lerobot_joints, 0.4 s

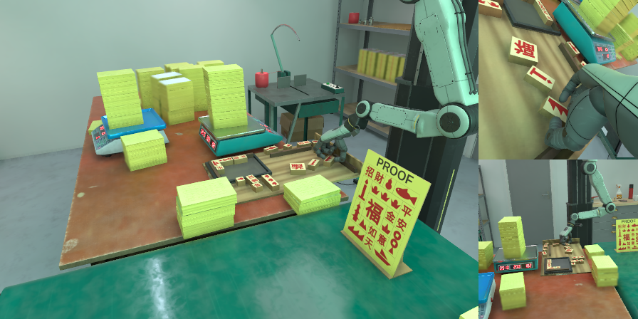R joints 97 -35 121 21 -54 -37, 128 -239 805, 0 0 -100, 38 -93 0, 20, tips 22 29 129, 23 83 131, 8 52 89, -13 49 80. Torso joints 739. Base. Camera 1111 614 1439, -48 -76 -44, -83 55 -4
{"j1.pos": 97.0, "j2.pos": -35.0, "j3.pos": 120.5, "j4.pos": 21.1, "j5.pos": -54.1, "j6.pos": -36.8, "grip.pos": 17, "thumb_x.pos": 22.1, "thumb_y.pos": 28.9, "thumb_z.pos": 128.6, "index_x.pos": 22.7, "index_y.pos": 83.3, "index_z.pos": 130.7, "middle_x.pos": 8.2, "middle_y.pos": 52.1, "middle_z.pos": 89.2, "ring_x.pos": -13.4, "ring_y.pos": 48.7, "ring_z.pos": 79.6, "t1.pos": 739.4, "forward.pos": 0.0, "left.pos": 0.0, "turn_left.pos": 0.0}

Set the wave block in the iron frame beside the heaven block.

{"j1.pos": 97.0, "j2.pos": -34.8, "j3.pos": 119.4, "j4.pos": 21.3, "j5.pos": -53.1, "j6.pos": -37.2, "grip.pos": 17, "thumb_x.pos": 22.2, "thumb_y.pos": 28.7, "thumb_z.pos": 128.6, "index_x.pos": 22.7, "index_y.pos": 83.4, "index_z.pos": 130.6, "middle_x.pos": 8.2, "middle_y.pos": 52.1, "middle_z.pos": 89.3, "ring_x.pos": -13.3, "ring_y.pos": 48.9, "ring_z.pos": 79.0, "t1.pos": 739.4, "forward.pos": 0.0, "left.pos": 0.0, "turn_left.pos": 0.0}
